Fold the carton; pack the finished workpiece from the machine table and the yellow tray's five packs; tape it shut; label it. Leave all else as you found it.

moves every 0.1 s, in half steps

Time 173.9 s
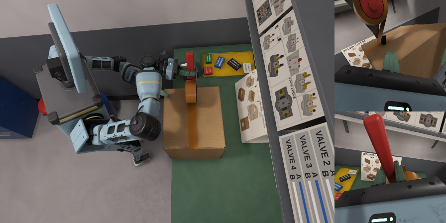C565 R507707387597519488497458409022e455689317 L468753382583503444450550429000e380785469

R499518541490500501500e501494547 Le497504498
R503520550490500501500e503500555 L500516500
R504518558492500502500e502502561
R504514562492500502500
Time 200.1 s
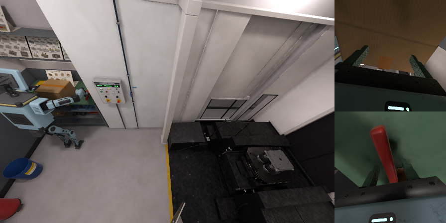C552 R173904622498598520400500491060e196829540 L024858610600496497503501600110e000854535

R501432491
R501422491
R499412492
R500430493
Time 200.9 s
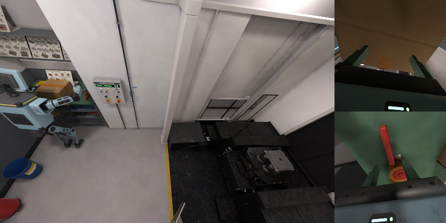C552 R173883620498598520400500492060e201820537 L024858609600496497503501600110e000854535

hold
hold
B503499499
B507499498
B506499498
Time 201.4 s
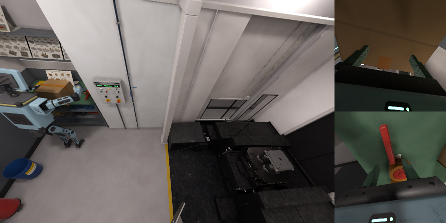C552 R173882621498598521400500492060e202820538 L024858611600496496504500600110e000854537

L500502503
hold
hold
hold
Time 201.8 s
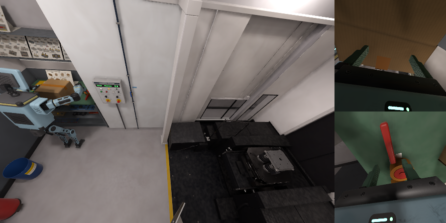C552 R174883621498598520400500492060e202820539 L025858611600496496504500600110e000854537

hold
hold
hold
R498496499502498501540
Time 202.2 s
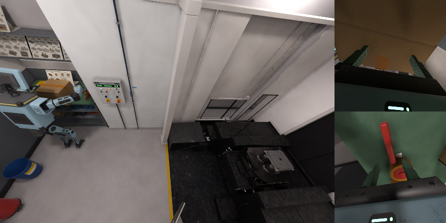C552 R174883622498598520400500492060e202820539 L025858612600496496504501600110e000854537

R493478507507490510540
R486458517514480518540
R482446519517476522535
R480444518518474523500
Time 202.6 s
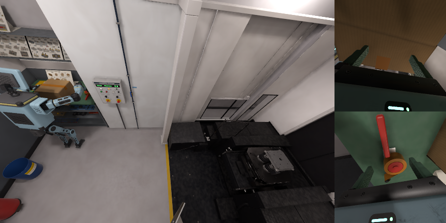C552 R171875624485595527403490479104e204819536 L025858612600496496504500600110e000854537

R478442517519474521500
R480442515519474521500
R478440514519474521500
R477440511519474521500
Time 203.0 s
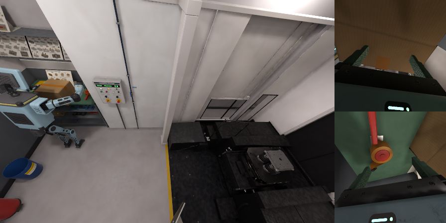C552 R167864627466588535410481461110e206819534 L025858612600496496504500600110e000854537

R474440509520474520500
R473440507520474520500
R472444505519474518500
R470446501519472518500
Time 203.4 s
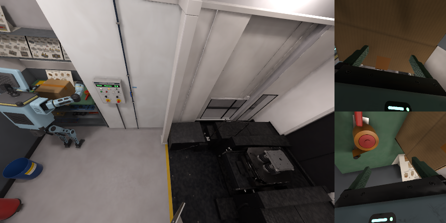C552 R161849629445574538425476439110e206819533 L025858612600496496504500600110e000854537

R467450498520472520500
R465454497520474520500
R465462494518474520500
R464468492518472520500
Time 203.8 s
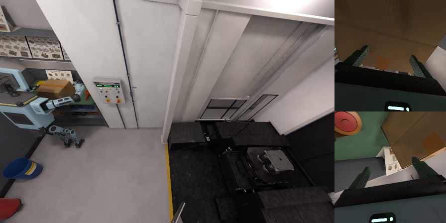C552 R153839628428560535442476422110e205821535 L025858611600496496504500600110e000854537

R463478486518472520500
R461486482518474520500
R462498478518474523500
R463508473518476523500
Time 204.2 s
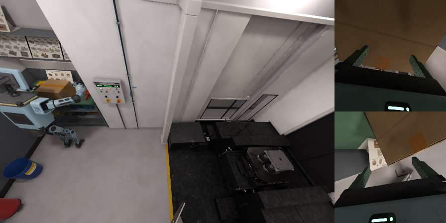C552 R146836625415546527460480411110e203827536 L025858612600496496504501600110e000854537

R462522470517476524500
R460530467516476526500e491544491
R461542465517478527500
R463550462517482527500
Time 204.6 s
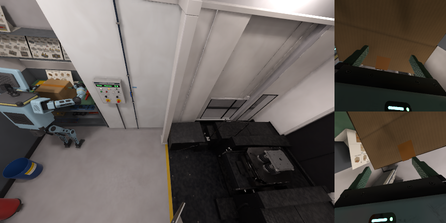C552 R137842617404523514483488402110e201837534 L025858612600496496504501600110e000854537

R465558460515484528500 L498500496
R467560460515484528500 L496500492500498500500
R472560463516486526500 L490502486500496500500
R477554467513490524500 L486502482500496500500
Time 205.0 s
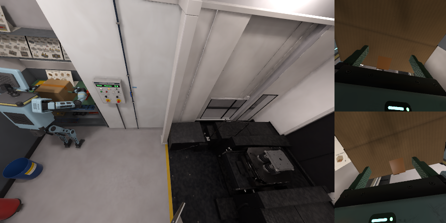C552 R131853610400505506494496400110e197850531 L024858610600496497503501600110e000854535

R485534480507494515500 L490502486
hold
R500500500
hold
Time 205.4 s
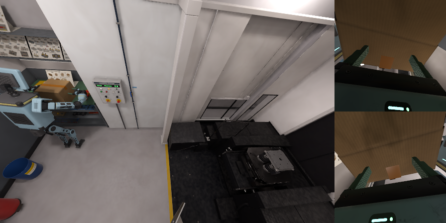C552 R128859606400496502498500400110e194854529 L023859608600496498502501600110e000854533

hold
hold
R479502495 L521498495
R460506491 L540496492
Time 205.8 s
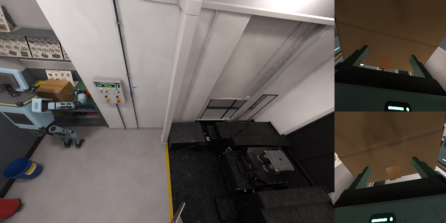C552 R126859606400496502498500400110e194855529 L024858608600496499501501600110e000854533

R455506490 L546496491
R465504494 L536498494
R470502498 L530500497
R476502500 L524500500
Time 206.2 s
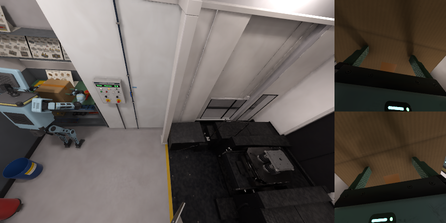C552 R119860605400496503497500400110e193857529 L032858606600496498502501600110e000855533

R482500497 L517500500
hold
hold
R483476496492498501500 L515474503494496498500
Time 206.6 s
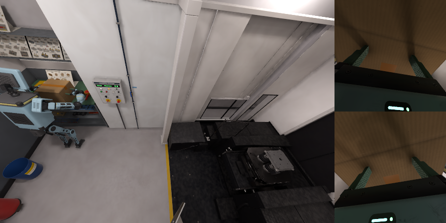C552 R118860605400497503497500400110e193857529 L033858606600497496504501600110e000855534

R485450497483498503500 L514450505485496497500
R487438498478498504500 L513440507478494497500
R487446498472496505500e510474510 L511448505471494496500
R484452501467496506500e509476511 L511452505466494496500
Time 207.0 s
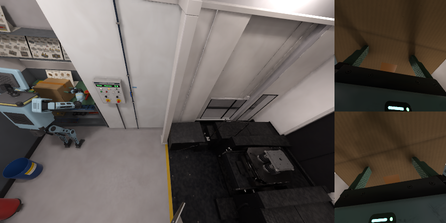C552 R118851605400496504496486401110e196852530 L033849607600496497504514599110e000851535

R484458501464498506500e506480509 L510458507463492496500
R486466502464498506500 L511466508462492498500
R486468502465498507500 L511472508462492498500
R485480504464498506500 L510484510462492498500
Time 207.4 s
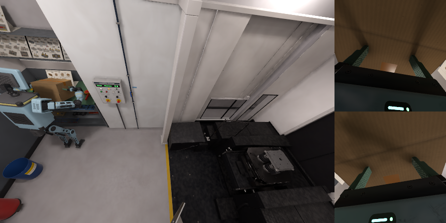C552 R118843607400494506497457410110e198848531 L032840608600493499504543590110e000847535

R484484506464498506500 L509490509462490498500
R484488506464498506500 L509494509462490498500
R484494506465498504500 L510500507462492498500
R484500506465498504500 L509504509461490499500
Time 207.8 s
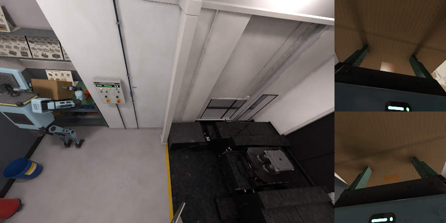C552 R118842609401494508498433425110e198845532 L032838609600491504503566575110e000845534

R484504506464498506500 L509510509463492500500
R483508507465500504500 L509514509463492500500e491486496
R484508508463500503500 L509518509462492502500
R484512508463498503500 L508518506462492502500
